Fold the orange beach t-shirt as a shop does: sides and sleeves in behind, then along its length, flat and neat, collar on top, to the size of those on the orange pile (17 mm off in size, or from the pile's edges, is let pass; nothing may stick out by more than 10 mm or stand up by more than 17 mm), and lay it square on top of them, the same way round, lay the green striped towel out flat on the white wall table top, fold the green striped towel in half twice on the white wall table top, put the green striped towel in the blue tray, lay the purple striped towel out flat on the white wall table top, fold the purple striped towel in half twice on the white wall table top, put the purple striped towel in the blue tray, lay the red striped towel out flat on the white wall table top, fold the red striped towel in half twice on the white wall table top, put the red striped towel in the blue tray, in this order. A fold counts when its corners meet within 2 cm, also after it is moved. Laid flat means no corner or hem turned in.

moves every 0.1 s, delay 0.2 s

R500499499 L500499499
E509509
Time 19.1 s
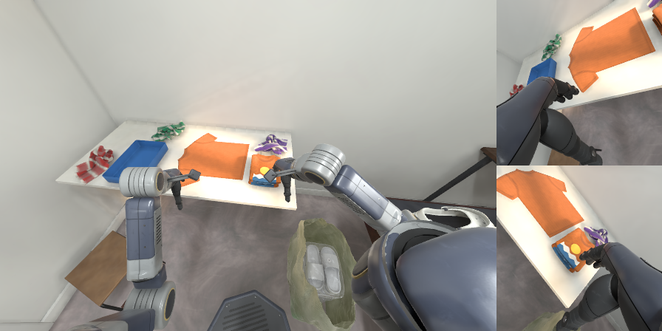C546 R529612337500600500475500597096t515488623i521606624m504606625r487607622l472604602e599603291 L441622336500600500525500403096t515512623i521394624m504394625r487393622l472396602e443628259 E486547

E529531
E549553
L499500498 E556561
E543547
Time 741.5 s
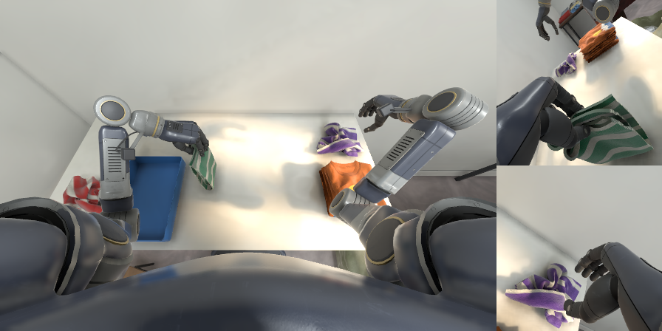C562 R602607352500599514501486599047t515516624i521577626m504577625r488578622l473580609e576619280 L461612325521598503403521489006t514469625i521449626m504447626r487452622l473451609e412617268 E500562

L487481500499490501500
L486485500499489500500
L484487501500487500500
L482489501500486501500
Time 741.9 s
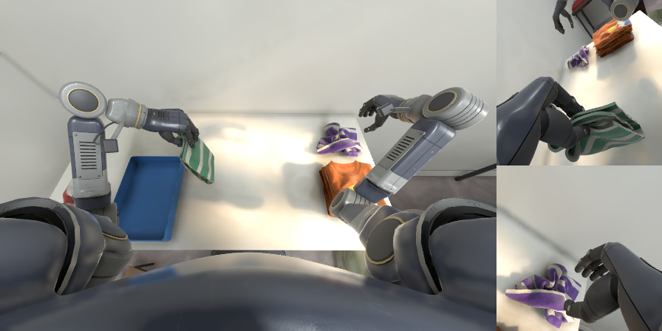C562 R602607352500599515501485599047t515516624i521577626m504577625r488578622l473580609e576619280 L456602326518598505405519475006t513470625i521449626m504447626r487452622l473451609e403610269 E500562

L480490501500485501500
L479491502500485501500
L479493502500485501500
L479495502500484500500
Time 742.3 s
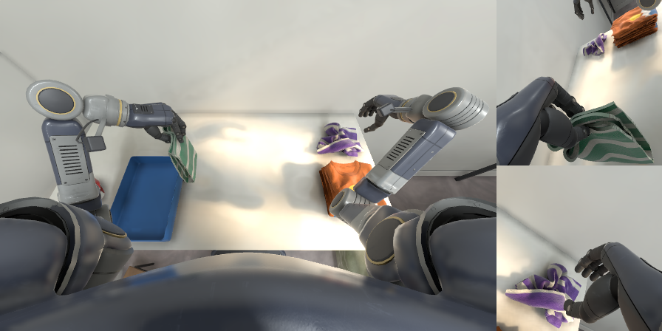C562 R602607352500599514501486599047t515516624i521577626m504577625r488578622l473580609e576619280 L448597327516598508412518455006t512470625i521449626m504447626r487452622l473451609e400609267 E500562

L480498502500485500500
L481499501500486500500
L481499501500485501500e498500489
L480500502500485501500m500508497e498500490
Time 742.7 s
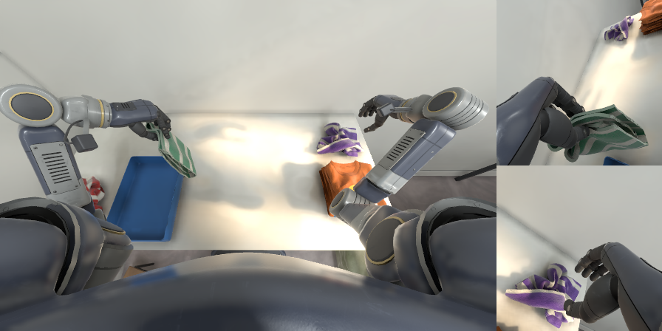C562 R602607352500599514501486599047t515516624i521577626m504577625r488578622l473580609e576619280 L439595328514598511425518436006t512469625i521449626m504447626r487452622l473451609e399609263 E500562

L480500502500486500500e500502492
L481500502500486500500e501503493
L481500502500486500500t505480494i499511496e501502493
L481500501500486500500e501502494
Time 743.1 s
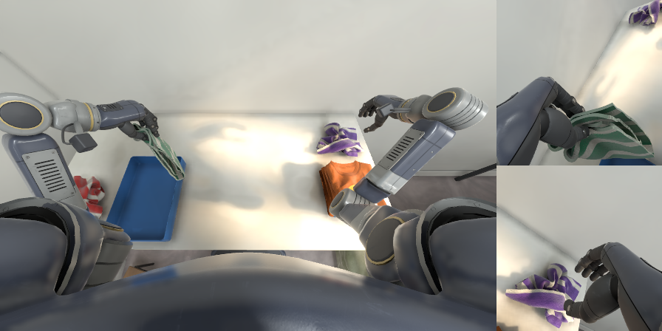C562 R602607352500599514501486599047t515516624i521577626m504577625r488578622l473580609e576619280 L430595330511598514441517421006t511469625i521449626m503447627r487452622l473451609e399610258 E500562

L480499501500485500500e500502494
L480500501500485501500
L480501501500486501500
L481502500500486500500
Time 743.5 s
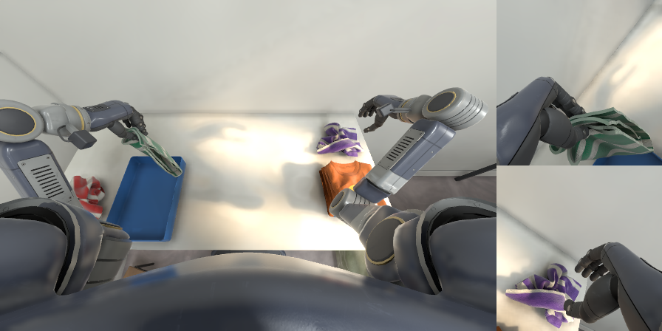C562 R602607352500599514501486599047t515516624i521577626m504577625r488578622l473580609e576619280 L422595331508598516459517410005t511469625i520450625m503447627r487452622l473451609e400611255 E500562

L481505500500486500500
L482507500501486500500
L483508500501487501500
L485509500500488501500
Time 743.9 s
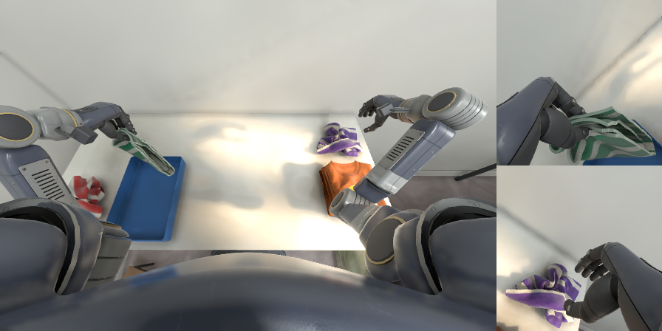C562 R602607352500599514501486599047t515516624i521577626m504577625r488578622l473580609e576619280 L413597331504599517480517404005t510469625i520451625m503447627r487452622l473451609e401612253 E500562

L488507500500491500500
L492504499500493500500
L496502499
hold
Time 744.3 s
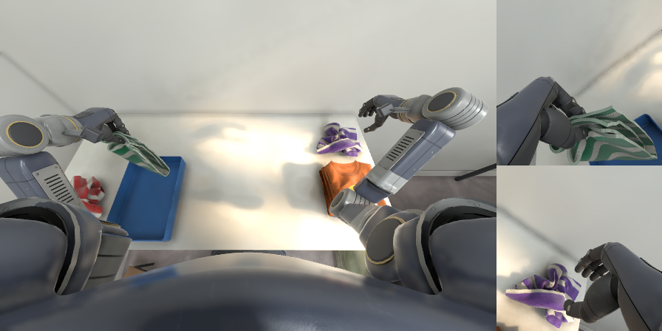C562 R602607353500599514501486599047t515516624i521577626m504577625r488578622l473580609e576619280 L406600332501598518497518402005t510469625i520451625m503447627r487452622l473451609e405615251 E500562

hold
hold
hold
hold
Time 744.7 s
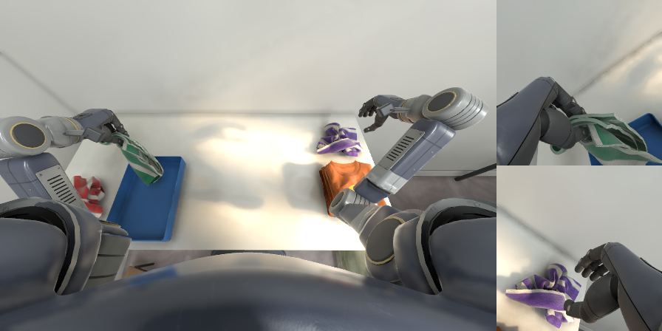C562 R602607353500599514501486599047t515516624i521577626m504577625r488578622l473580609e576619280 L405601332500598517500517402005t510469625i520451625m503447627r487452622l473451609e406616251 E500562

L500499498
hold
hold
hold
